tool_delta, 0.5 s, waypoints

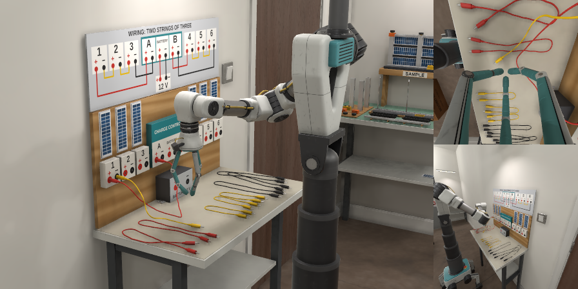R -84 708 1936, 0 100 0, -49 0 87, 12, tips 0 -12 199, 11 6 199, -11 6 199. Base. Camera 1631, 0 27 96, 100 0 0

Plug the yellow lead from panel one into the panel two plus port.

R473493537501501581499t500500500i500500500m500500500 B500500500
